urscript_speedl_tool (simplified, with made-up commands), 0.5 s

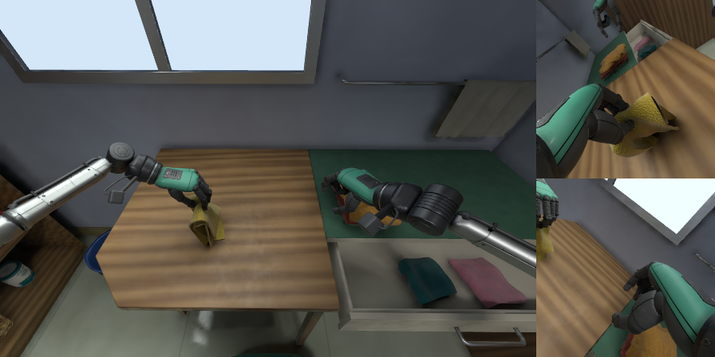R 155 406 342, -24 92 30, -38 -37 84, 28, tips 15 17 124, 15 77 126, 6 44 74, -10 40 66, -21 39 60. L -195 478 377, 22 97 1, -97 22 -7, 3, tips 18 -43 122, 23 -62 126, 3 -59 125, -12 -53 122, -28 -55 109. Base. Head 0 41. Camera 1375, 0 70 71, 100 0 0

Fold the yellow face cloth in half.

right: speedl(in_tool([0.000, 0.000, 0.000, 0.00, 0.00, 0.00]), a=5)
right: rq_move(181)
right: set_thumb([0.000, 0.000, 0.000])
right: set_index([0.000, 0.000, 0.000])
right: set_middle([0.000, 0.000, 0.000])
right: set_ring([0.000, 0.000, 0.000])
right: set_little([0.000, 0.000, 0.000])
left: speedl(in_tool([0.001, -0.075, -0.009, -0.23, 0.01, 0.00]), a=5)
left: rq_move(255)
left: set_thumb([0.000, -0.002, 0.000])
left: set_index([0.001, 0.002, -0.001])
left: set_middle([0.000, 0.002, 0.001])
left: set_ring([0.001, 0.002, 0.000])
left: set_little([0.000, 0.002, 0.000])
set_base([0.000, 0.000, 0.000])
set_head([0.00, 0.00])
